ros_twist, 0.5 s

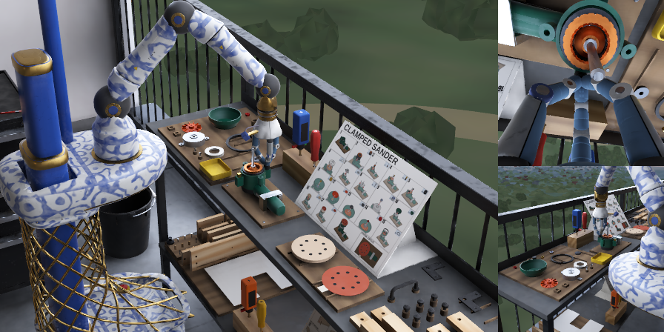R 462 -245 107, 0 -1 -100, 30 95 -1, 0, tips 0 -7 147, 7 4 147, -5 4 148. Base. Camera -596 -2048 1298, 42 76 -50, 88 -48 0

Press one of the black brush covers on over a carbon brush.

twist: {linear: {x: 0.000, y: 0.000, z: -0.016}, angular: {x: 0.00, y: 0.00, z: 0.00}}
gripper: {position: 0.062}
thumb: {thumb_x: 0.000, thumb_y: 0.071, thumb_z: -0.072}
index: {index_x: -0.077, index_y: -0.046, index_z: -0.110}
middle: {middle_x: 0.077, middle_y: -0.044, middle_z: -0.115}
cmd_vel: {linear: {x: 0.000, y: 0.000}, angular: {z: 0.000}}
